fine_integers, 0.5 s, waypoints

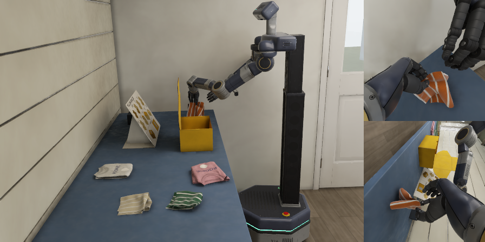R 429 -199 142, 83 5 -56, -2 100 6, 60, tips 15 9 124, 21 84 125, 4 84 125, -13 85 122, -27 87 110. L 530 -181 120, 1 -17 -98, -10 98 -17, 2, tips 16 -41 123, 21 -58 125, 4 -57 125, -13 -55 122, -28 -56 109. Base. Camera 260 2282 728, 15 -95 -29, -99 -14 -4
42866,-19907,14232,141,21619,742,5952,1452,929,12428,2120,8377,12545,376,8385,12498,-1283,8514,12177,-2714,8689,10960,53008,-18146,11970,-1564,31229,-2744,172,1593,-4093,12262,2090,-5791,12493,372,-5739,12471,-1258,-5500,12217,-2806,-5627,10924,0,0,0

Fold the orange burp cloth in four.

43612,-18647,13647,-1304,20927,721,5989,1469,992,12426,2116,8395,12545,382,8225,12502,-1280,8531,12178,-2706,8687,10961,52970,-18174,11965,-1563,31231,-2744,0,1674,-4881,11961,2057,-5191,12298,377,-5621,12432,-1250,-5426,12193,-2796,-5711,10926,-31,15,-2
